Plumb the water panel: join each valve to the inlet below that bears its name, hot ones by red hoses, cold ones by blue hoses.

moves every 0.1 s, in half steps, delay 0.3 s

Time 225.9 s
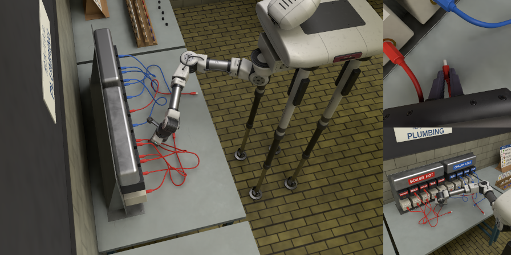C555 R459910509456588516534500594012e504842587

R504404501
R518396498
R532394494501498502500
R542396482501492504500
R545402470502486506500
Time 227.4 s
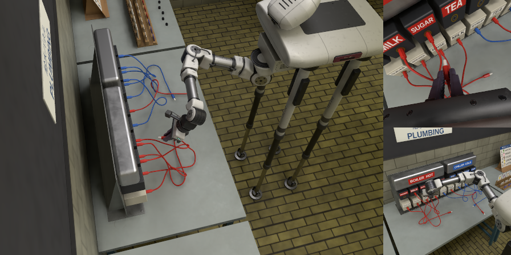C555 R482856474441581503505499600012e509813562

R516504387497476511500
R500516391497474511500
R472522408497476511500
R450526430497480509500
R439528455498486507500
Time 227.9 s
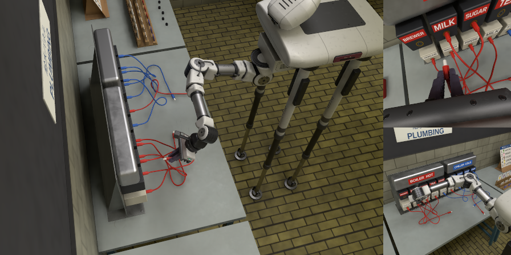C555 R487856445434575490484500599012e513814541

R442524471
R452520482499498503500
R465512488
R479506494
hold
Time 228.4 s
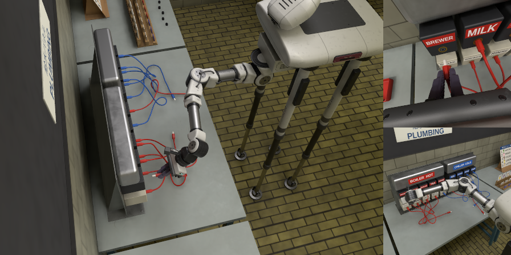C555 R474862433432571482474500597012e514820534

hold
hold
R496506501501502497500
R494512500501504496500
R491510497
R486504496
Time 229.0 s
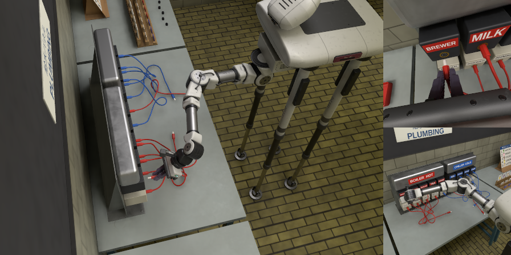C555 R471864432432572483475500597012e514821534

R484500497
R486500496
R486500496
R488502496
R486502496
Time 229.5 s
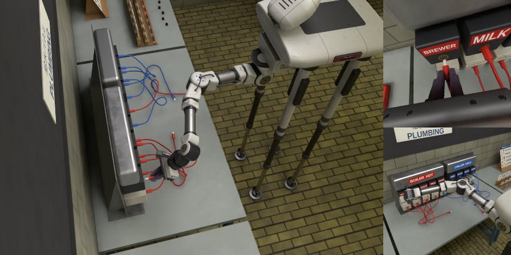C555 R468865432433572483476500597012e515822532

R482502496
R484504497
R487504498
hold
hold
